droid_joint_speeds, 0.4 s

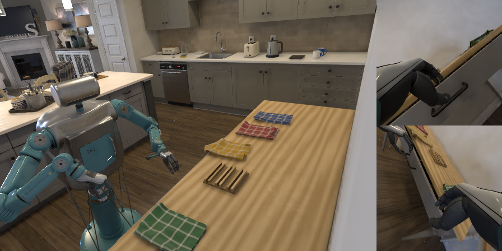R joints 49 56 -31 137 58 -82 26, 449 -196 942, 9 0 -100, 83 56 8, 34, tips 15 22 124, 21 71 126, 4 71 125. L joints 6 48 -29 122 -33 -23 77, 508 197 833, 65 -28 -70, -69 18 -71, 42, tips 15 -19 124, 21 -76 125, 4 -75 125. Torso joints 236. Base. Camera 1274 -601 1616, -56 71 -43, 81 57 -11

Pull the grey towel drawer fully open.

[0.00, 0.00, 0.00, 0.00, 0.00, 0.00, 0.00, 0.64, 0.000, 0.000, 0.000, 0.000, 0.000, 0.000, 0.000, 0.000, 0.000, -0.42, -1.36, 1.01, -0.55, -0.93, 1.27, 0.05, 0.57, 0.000, 0.000, 0.000, 0.000, 0.000, 0.000, 0.000, 0.000, 0.000, 0.000, 0.000, 0.000, 0.000]
